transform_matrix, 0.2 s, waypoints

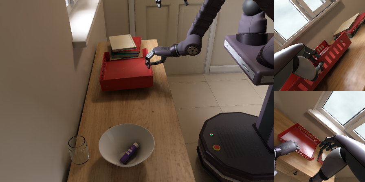R 528 -81 357, 0 0 -100, 100 0 0, 114, tips 15 -24 137, 21 109 141, 4 109 141, -13 110 136, -28 111 118. L 638 19 69, 45 -13 -88, -79 41 -46, 0, tips 22 -55 131, 26 -70 144, 4 -57 144, -12 -52 137, -27 -53 121. Camera 746 1143 694, -1 -82 -57, -100 4 -3
right matrix: 0.000 1.000 -0.002 0.528 1.000 0.000 0.000 -0.081 0.000 -0.002 -1.000 0.357; gripper: 0.114; thumb: 0.015 -0.024 0.137; index: 0.021 0.109 0.141; middle: 0.004 0.109 0.141; ring: -0.013 0.110 0.136; little: -0.028 0.111 0.118
left matrix: -0.422 -0.787 0.449 0.638 -0.903 0.408 -0.135 0.019 -0.077 -0.462 -0.883 0.069; gripper: 0.000; thumb: 0.022 -0.055 0.131; index: 0.026 -0.070 0.144; middle: 0.004 -0.057 0.144; ring: -0.012 -0.052 0.137; little: -0.027 -0.053 0.121

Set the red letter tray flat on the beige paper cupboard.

right matrix: -0.001 1.000 -0.002 0.528 1.000 0.001 0.000 -0.081 0.000 -0.002 -1.000 0.357
left matrix: -0.420 -0.775 0.472 0.638 -0.902 0.414 -0.123 0.018 -0.100 -0.477 -0.873 0.030; thumb: 0.015 -0.075 0.118; index: 0.025 -0.057 0.141; middle: 0.005 -0.045 0.138; ring: -0.011 -0.045 0.133; little: -0.027 -0.050 0.120
